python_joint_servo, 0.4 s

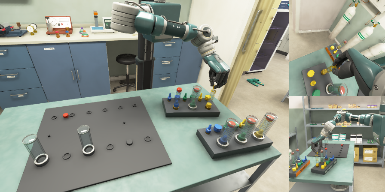R joints 98 33 -104 107 56 -61 71, 573 4 167, 5 2 -100, 96 27 5, 5, tips 16 34 125, 24 55 126, 7 53 125, -10 42 60, -22 41 55. Torso joints 738. Base. Camera 952 -562 501, -72 39 -57, 45 89 4
arm.servo_j([1.715, 0.581, -1.809, 1.873, 0.974, -1.060, 1.234])
arm.gripper.move(0.005)
arm.move_thumb(0.016, 0.034, 0.125)
arm.move_index(0.024, 0.055, 0.126)
arm.move_middle(0.007, 0.053, 0.125)
arm.move_ring(-0.010, 0.042, 0.060)
arm.move_little(-0.022, 0.041, 0.055)
torso.move(0.738)
base.move(0.000, 0.000, 0.000)

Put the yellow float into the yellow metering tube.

arm.servo_j([1.686, 0.576, -1.818, 1.865, 0.939, -1.048, 1.248])
arm.gripper.move(0.000)
arm.move_thumb(0.017, 0.040, 0.124)
arm.move_index(0.023, 0.051, 0.125)
arm.move_middle(0.006, 0.051, 0.124)
arm.move_little(-0.021, 0.041, 0.055)
